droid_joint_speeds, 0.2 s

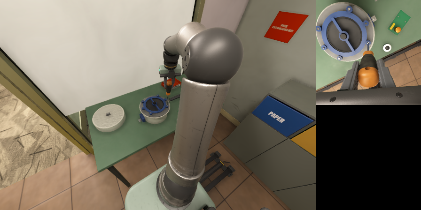R joints 46 13 20 100 -5 68 -1, 448 -226 302, 0 -1 -100, -40 -91 0, 31. Torso joints 511. Base. Camera 1 109 723, 59 -34 -73, -50 -86 0

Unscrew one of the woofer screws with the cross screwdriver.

[-0.28, -0.01, -0.33, -0.02, 0.08, 0.01, 2.15, 0.81, 0.000, 0.000, 0.000, 0.00]
